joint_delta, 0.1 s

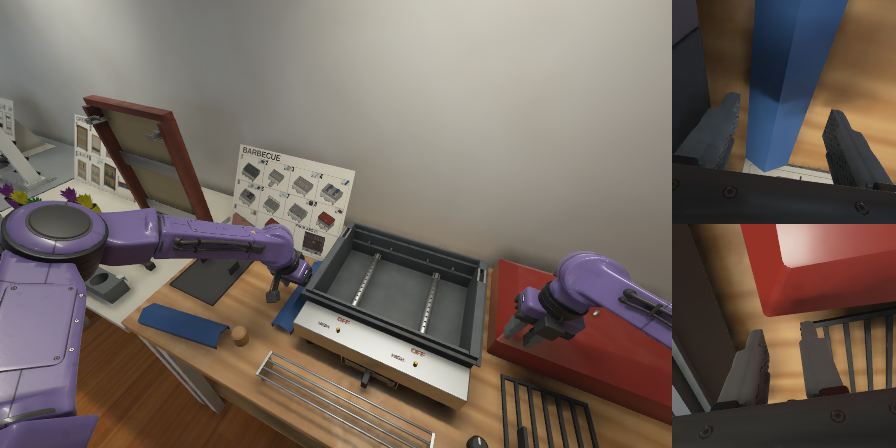R joints 85 65 88 102 -61 -94 -103, 506 -295 875, 3 12 -99, -22 -97 -12, 29. L joints 109 40 44 94 -70 -49 50, 573 218 811, 24 -11 -96, 22 97 -5, 72. Torso joints 719. Base. Camera 133 18 1443, 74 17 -65, 22 -98 0

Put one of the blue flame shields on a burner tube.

R500500500499500500500500 L471479491478481527502500 B500500500
